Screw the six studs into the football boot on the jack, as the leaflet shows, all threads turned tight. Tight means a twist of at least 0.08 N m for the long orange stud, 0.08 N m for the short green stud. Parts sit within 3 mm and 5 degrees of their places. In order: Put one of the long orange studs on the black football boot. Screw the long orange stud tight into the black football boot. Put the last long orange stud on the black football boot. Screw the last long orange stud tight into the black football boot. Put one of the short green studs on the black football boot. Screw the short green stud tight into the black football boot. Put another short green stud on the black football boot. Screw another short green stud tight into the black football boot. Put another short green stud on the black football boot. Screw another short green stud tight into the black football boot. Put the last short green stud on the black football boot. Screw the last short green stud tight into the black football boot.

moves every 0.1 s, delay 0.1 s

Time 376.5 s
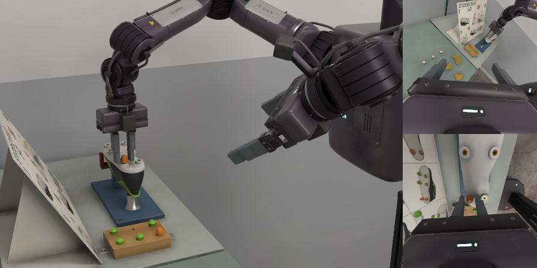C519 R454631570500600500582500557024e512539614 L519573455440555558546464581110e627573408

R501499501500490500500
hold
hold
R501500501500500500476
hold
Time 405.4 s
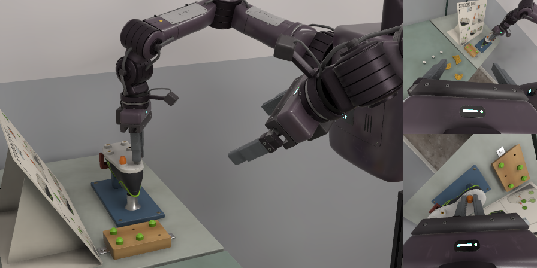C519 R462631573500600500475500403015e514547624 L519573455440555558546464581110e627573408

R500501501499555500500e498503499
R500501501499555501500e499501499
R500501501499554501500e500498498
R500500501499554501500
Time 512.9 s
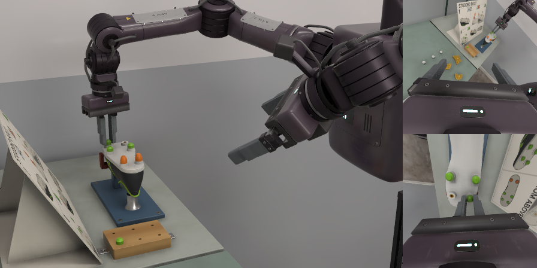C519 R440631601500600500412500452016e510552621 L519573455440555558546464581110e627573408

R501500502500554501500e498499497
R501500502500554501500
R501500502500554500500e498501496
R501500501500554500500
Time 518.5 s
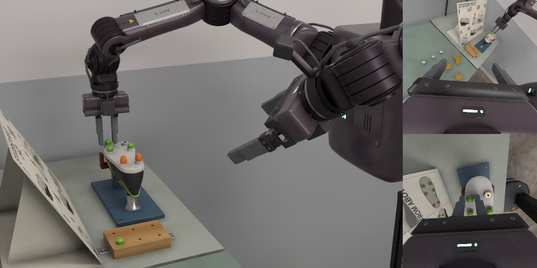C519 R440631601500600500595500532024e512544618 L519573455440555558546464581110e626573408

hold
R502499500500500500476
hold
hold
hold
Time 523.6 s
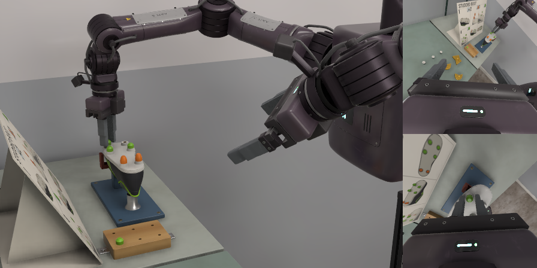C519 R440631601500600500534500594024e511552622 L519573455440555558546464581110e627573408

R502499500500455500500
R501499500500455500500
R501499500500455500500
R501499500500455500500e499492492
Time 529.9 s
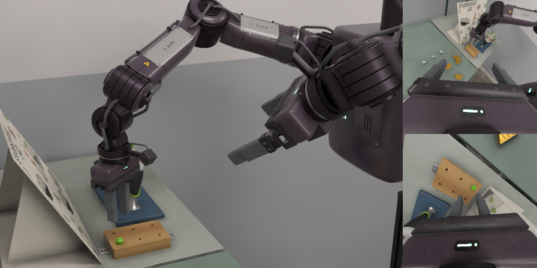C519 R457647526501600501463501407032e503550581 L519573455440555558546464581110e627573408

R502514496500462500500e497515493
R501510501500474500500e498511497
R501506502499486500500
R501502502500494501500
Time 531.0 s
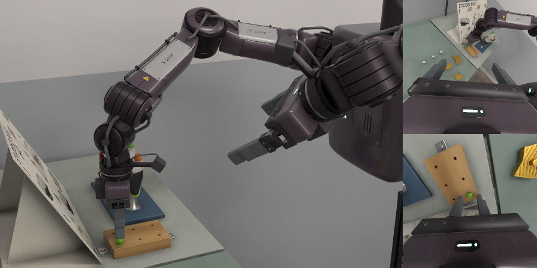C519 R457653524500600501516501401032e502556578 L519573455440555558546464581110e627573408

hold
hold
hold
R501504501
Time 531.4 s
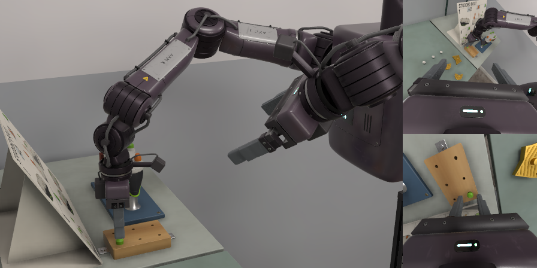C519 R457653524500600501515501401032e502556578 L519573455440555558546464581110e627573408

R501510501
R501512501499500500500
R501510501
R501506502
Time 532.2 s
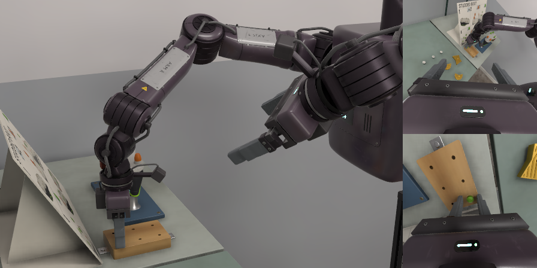C519 R457659524500600500515500401032e501559578 L519573455440555558546464581110e627573408

hold
R501499501500500500468
hold
hold
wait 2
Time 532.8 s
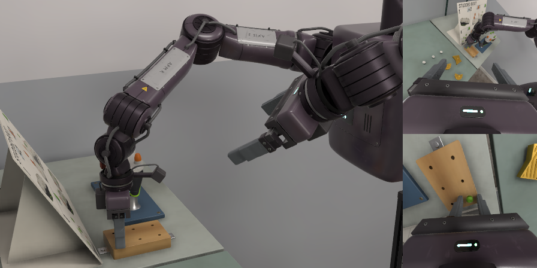C519 R457659524500600500515500401029e501559578 L519573455440555558546464581110e627573408

hold
hold
hold
R501497502
R501492502
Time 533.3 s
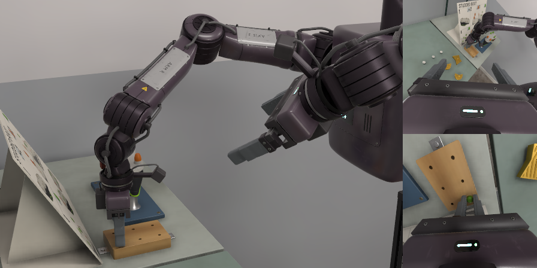C519 R457659524500600500515500401015e501559578 L519573455440555558546464581110e627573408

R501485504500496500500
R501477510500489500500
R499468520500483500500
R498460532500477499500e505478525
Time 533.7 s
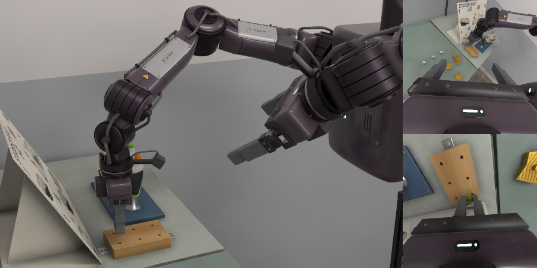C519 R457653525500600500523500403015e502555580 L519573455440555558546464581110e627573408

R498457540500474499500e508476531
R498459543500473499500e511475530
R498462546500473500500
R498465548501473500500
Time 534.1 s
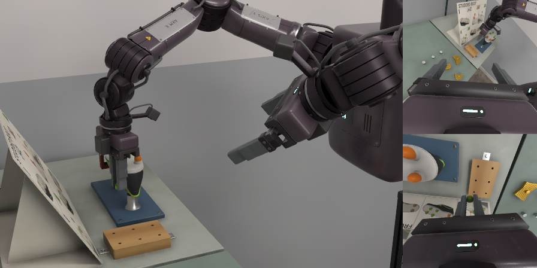C519 R455635542500600499558500419015e505543595 L519573455440555558546464581110e627573408

R497471552501473500500
R497478554500473499500
R496486557500473499500
R496493559501473500500e511500526
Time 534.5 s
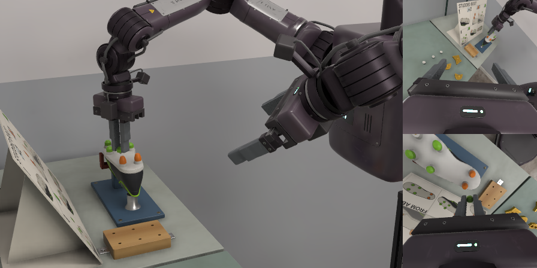C519 R453621567500600499589499454015e513535609 L519573455440555558546464581110e627573408

R497497560501473500500e510504526
R497499560501473500500e510506524
R497500553500473500500e507509520
R498501543500473500500e503511515
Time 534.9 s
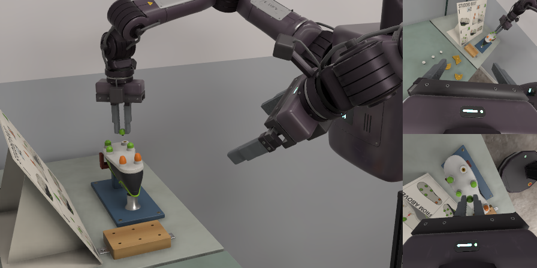C519 R451620593500600500600500494015e518536622 L519573455440555558546464581110e627573408

R498502532501475500500e501510510
R499505521501479500500e499507505
R500505511500486500500e498504501
R501504504500493500500e498503499
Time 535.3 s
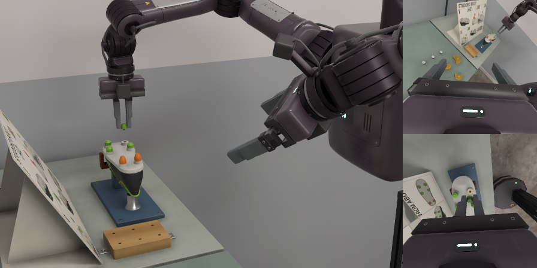C519 R450622606501600500596500529015e520540629 L519573455440555558546464581110e627573408

R502503500501497500500
hold
hold
R501499500
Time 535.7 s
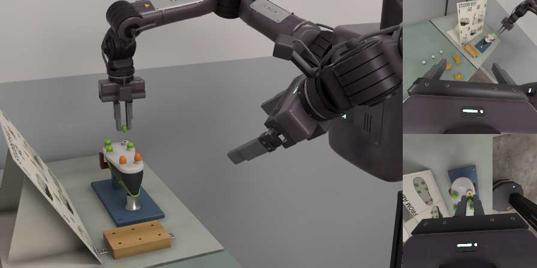C519 R450623606501600500594499533015e520541629 L519573455440555558546464581110e627573408

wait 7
R502499499
hold
hold
hold
hold
hold
hold
R501505500
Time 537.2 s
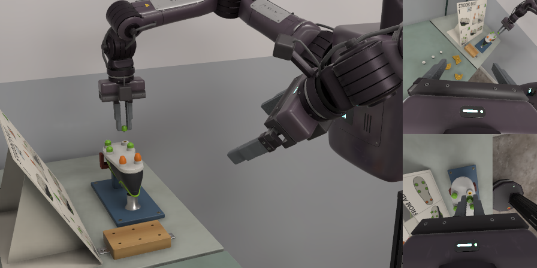C519 R450623606501600500595499533015e520541629 L519573455440555558546464581110e627573408

R502510500499500501500
R502512501
R501512501
R501510500
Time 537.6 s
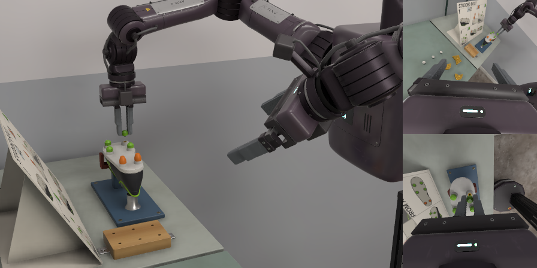C519 R450627606500600499595500533015e520543630 L519573455440555558546464581110e627573408

R501506500
R501503500
R501502500
hold
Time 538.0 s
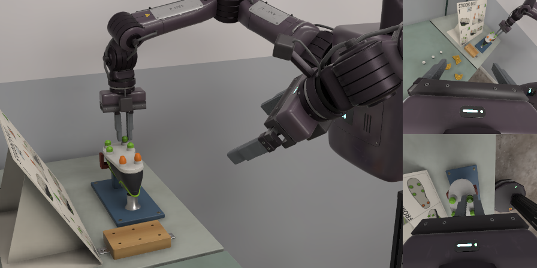C519 R450630606500600500594500533015e519544630 L519573455440555558546464581110e626573408

hold
hold
R501500501500523500500
R501500501500546500500
R501500501500553500500
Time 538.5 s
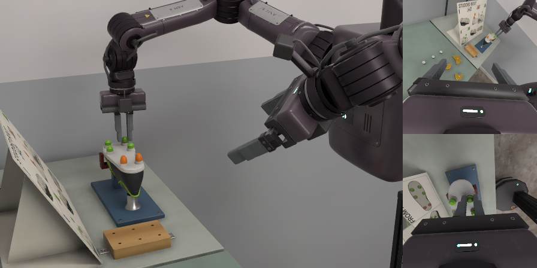C519 R450631606500600499596500528015e519545631 L519573455440555558546464581110e626573408

R501500500500554500500
R501500500500554501500e498505500
R501500501499554501500
R501500501499554501500
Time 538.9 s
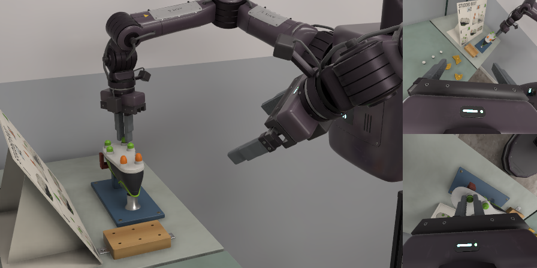C519 R450631606500600500580500440015e519548632 L519573455440555558546464581110e626573408

R501500501500554500500
R500500501500554500500
R500500501500554500500e497503498
R500500501500554501500
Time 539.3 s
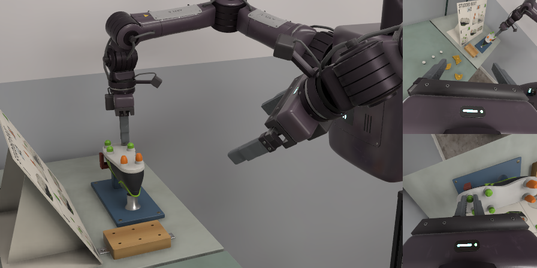C519 R450631606500600500509500400015e518551633 L519573455440555558546464581110e626574408

R500500502500554501500
R501500502499554500500e499502499
R501500502499554500500
R501500501500554500500e498499497
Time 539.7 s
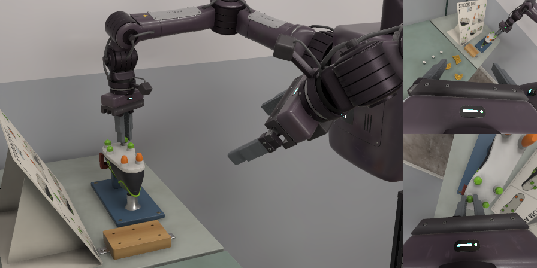C519 R450631606500600499432499427016e518553633 L519573455440555558546464581110e627573408

R501500502500554500500
R501500502500554500500e497498496
R501500502500554500500
R501500502500554500500e498499497
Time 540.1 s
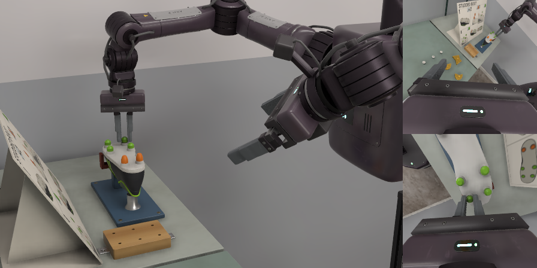C519 R450631605500600499400500501016e518553634 L519573455440555558546464581110e627573408

R502500502500554499500
R502500502500554499500e497497495
R501500502500554500500
R501500501500554500500e498499497
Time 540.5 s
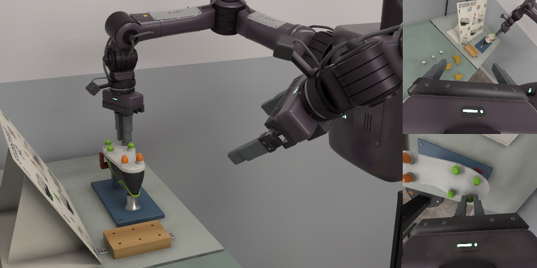C519 R450631606500600499434500575016e518552633 L519573455440555558546464581110e627573408

R502500501500554500500
R501500501500554500500e498499497
R501500501500554500500
R501500501500554500500e498499497
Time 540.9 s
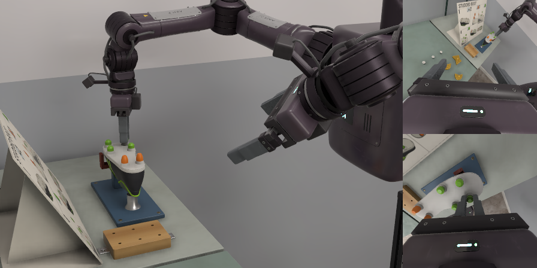C519 R450631606500600499512501599016e518553634 L519573455440555558546464581110e627573408

R501500501500550500500
R501500500500531500500
hold
hold
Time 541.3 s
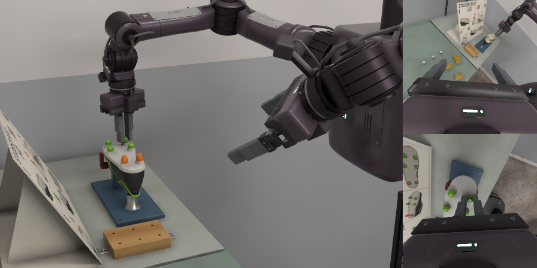C519 R450631606500600500572500570016e518553634 L519573455440555558546464581110e627573408

hold
R501500500500500500510
R501500500500500500508
hold
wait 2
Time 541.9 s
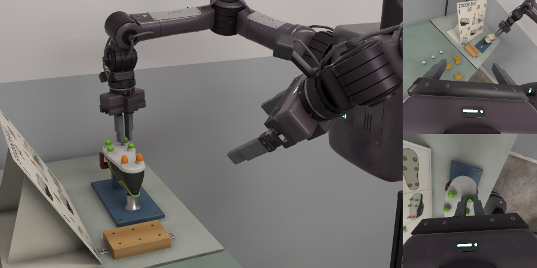C519 R450631606500600500572500569021e518553633 L519573455440555558546464581110e627573408

hold
R502499500500488500500e499494496
R502498500500465500500
R501498500500450501500
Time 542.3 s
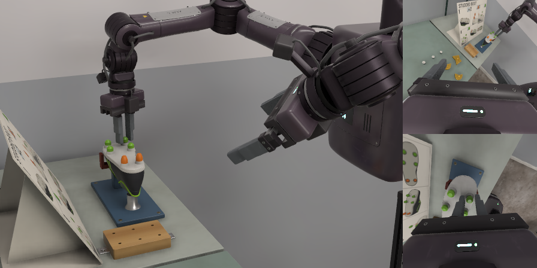C519 R450631606500600500561500579024e518552633 L519573455440555558546464581110e627573408

R501500501500447500500
R501499501501447500500e499493495
R501499500500446500500
R502499500500446500500
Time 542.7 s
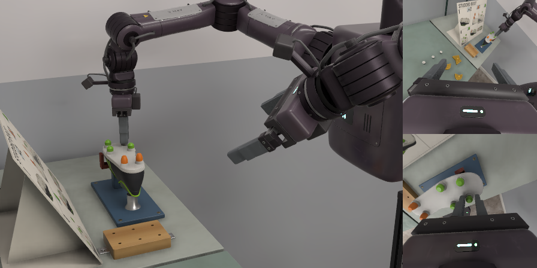C519 R450631606500600500483500599024e518550633 L519573455440555558546464581110e626573408

R501499500500446501500e499492495
R501499500501446500500
R501499500501446500500
R502499500500446500500
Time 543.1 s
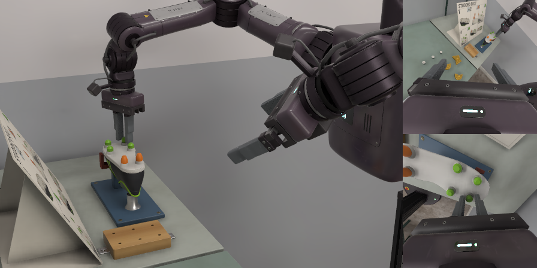C519 R450631606500600500415500553024e519547631 L519573455440555558546464581110e626573408

R501499500500446500500
R501499500500446500500
R502499500500446500500e498502499
R501499500500446501500
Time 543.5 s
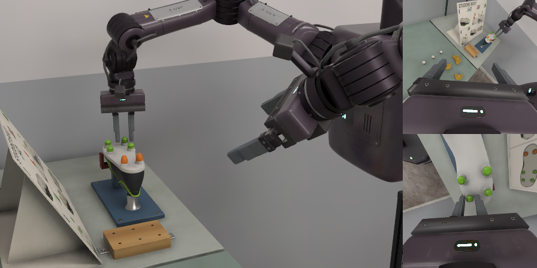C519 R450631606500600500404500473024e519545630 L519573455440555558546464581110e626573408

R501500501500447500500
R502499501501446500500e498500497
R501499500500446501500
R501500500500446500500e498503499
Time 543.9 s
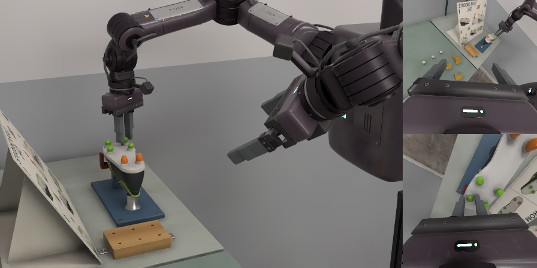C519 R450631606500600500446500416024e519545631 L519573455440555558546464581110e627573408

R501499500500446500500
R502499501500446500500e498501498
R502499500500446500500
R501500500500446500500e498500497
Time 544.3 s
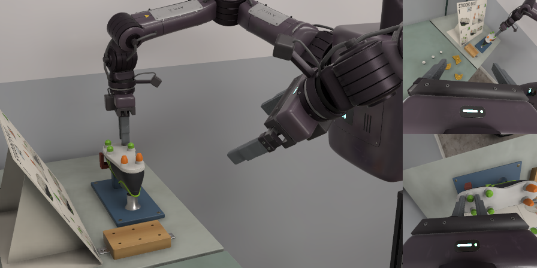C519 R450631606500600499537499407024e519546631 L519573455440555558546464581110e627573408

R501499500500446501500
R501499501501446500500
R501499500501446500500e497501497
R501499500500446500500
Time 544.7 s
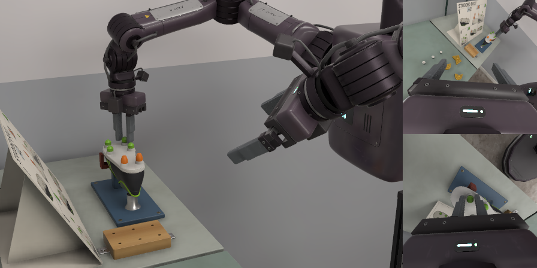C519 R450631606500600500594500465024e519545630 L519573455440555558546464581110e626573408

R502500501500447500500
R501499500500459500500
R501499500500481500500
R501499500500495500500
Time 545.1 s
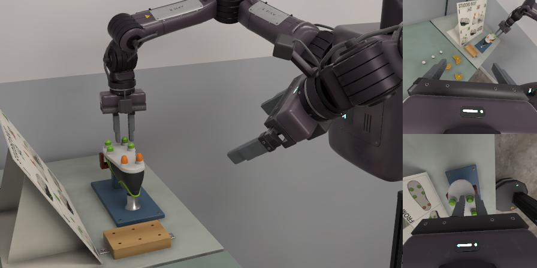C519 R450631606500600500596500529024e519544630 L519573455440555558546464581110e627573408

hold
hold
R502499501500501500476
hold
hold
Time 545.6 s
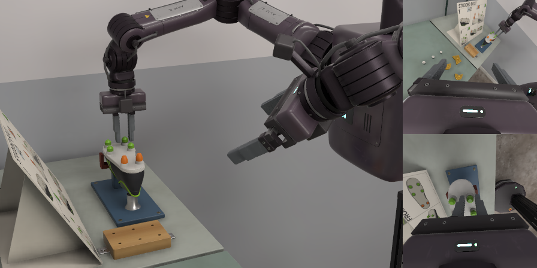C519 R450631606500600500594500533024e519544630 L519573455440555558546464581110e627573408

hold
hold
hold
R501499500500512500500
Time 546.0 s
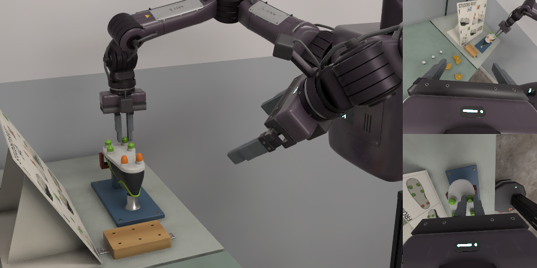C519 R450631606500600500595500533015e519544630 L519573455440555558546464581110e627573408

R501499500500534500500
R501500500500549500500
R501500500500553501500
R501500500500554501500
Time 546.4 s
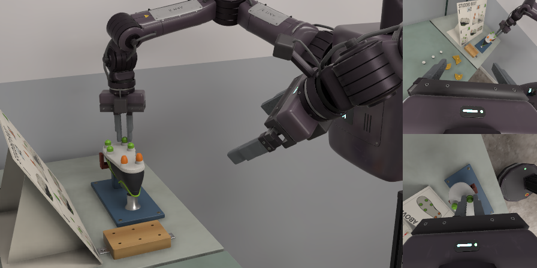C519 R450631606500600500599500488015e519546631 L519573455440555558546464581110e627573408

R501499500499554500500
R501499500499554500500e498504499
R501499501500554501500
R501499501500554501500
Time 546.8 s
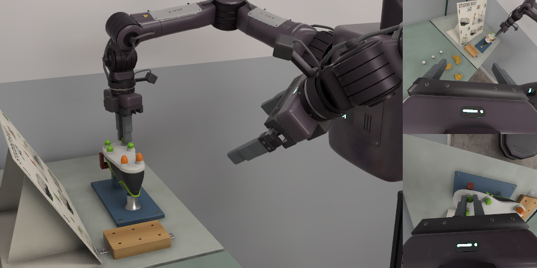C519 R450631606500600499558499418015e518549632 L519573455440555558546464581110e626573408

R501499501500554500500
R501500501500554500500
R501500501500554500500e498501498
R501500501500554500500
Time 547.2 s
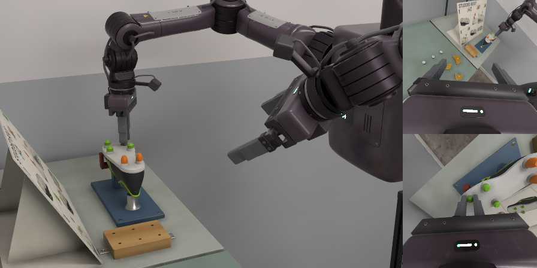C519 R450631606500600500478500402015e518552633 L519573455440555558546464581110e626573408

R501500501500554500500e498499497
R501500502500554500500
R501500502500554500500e498500497
R501500502500554500500
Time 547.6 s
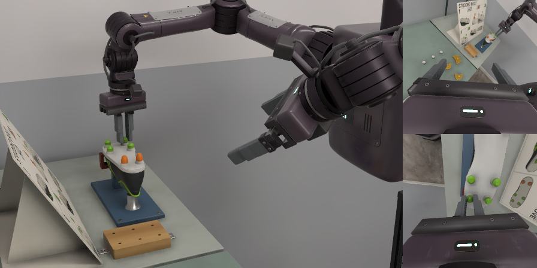C519 R450631605500600499413500451015e518553633 L519573455440555558546464581110e627573408

R501500502500554500500e497498496
R501500502500554500500
R502500502500554500500e497500497
R502500502500554500500
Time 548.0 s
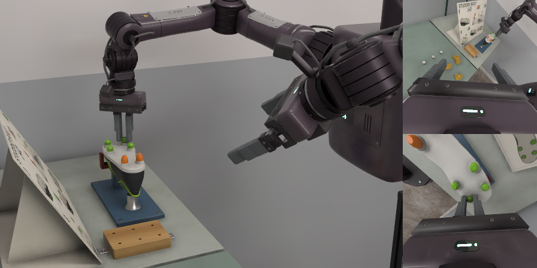C519 R450631606499600499405500532015e518553634 L519573455440555558546464581110e626573408

R502500501500554499500e497499496
R501500501500554499500
R501500501500553500500e498498496
R502500501500553500500
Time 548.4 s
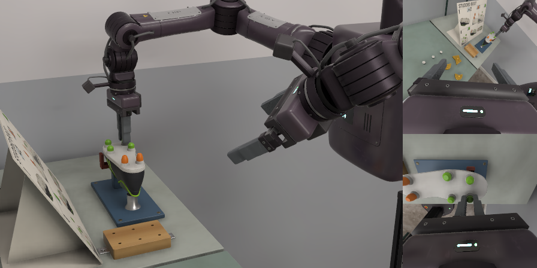C519 R450631606500600500461500592015e518553633 L519573455440555558546464581110e627573408

R501500501500554500500e498499497
R501500500500554500500
R501500500500554500500e498498497
R501500500500542500500
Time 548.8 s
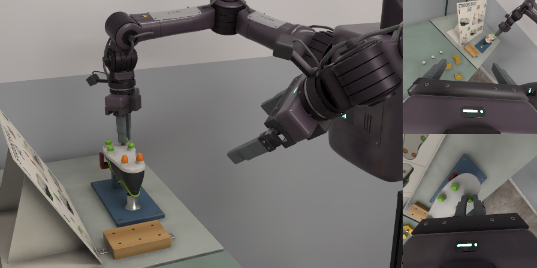C519 R450631606500600499541501591015e518553634 L519573455440555558546464581110e626573408

R501499500501519500500
hold
hold
R501500500500500501500
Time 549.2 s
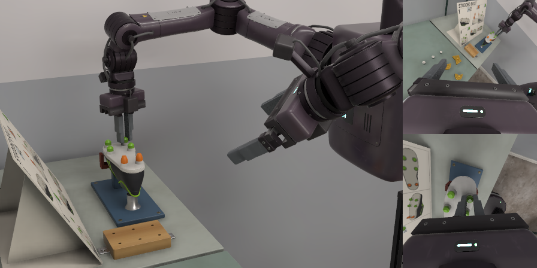C519 R450631606500600500572500569015e518553633 L519573455440555558546464581110e627573408

hold
hold
R501499500500500500510
R501499500500500500509
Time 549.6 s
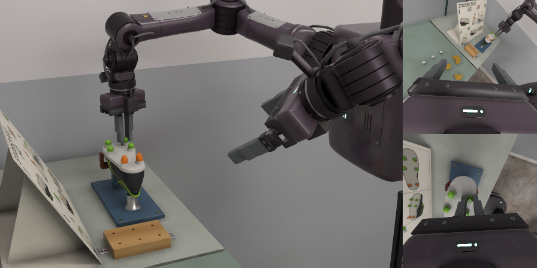C519 R450631606500600500572500569015e518553633 L519573455440555558546464581110e627573408

hold
hold
hold
hold
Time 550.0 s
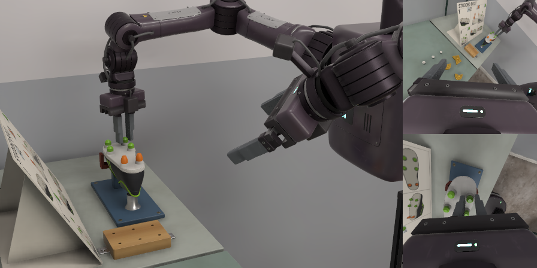C519 R450631606500600500572500569024e518553633 L519573455440555558546464581110e627573408

R502500501500488500500
R502500500500465500500
R501499500500450500500e499493495
R501499500500447500500
